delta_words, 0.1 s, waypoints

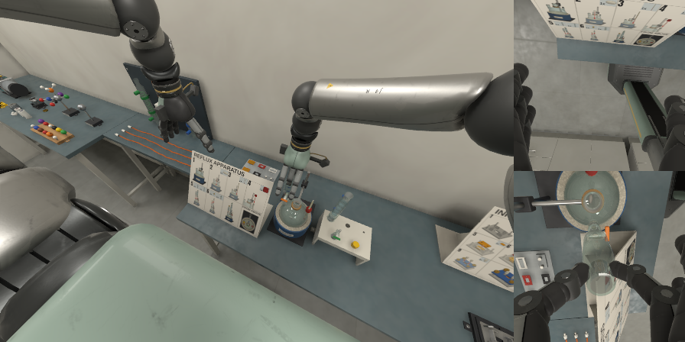R 125 493 375, -3 100 -6, -40 -7 -91, 16, tips 0 -17 144, 23 78 145, 0 16 146, -23 82 144. L -204 341 402, 0 100 0, 90 0 -43, 126, tips 0 76 145, 23 -74 147, 0 -74 147, -23 -74 147. Base. Camera 829, 0 77 64, 100 0 0

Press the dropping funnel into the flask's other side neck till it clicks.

R down 4 ccw 1 close 15t500527486i500501499m500457472r500500500 L away 1 B500499500
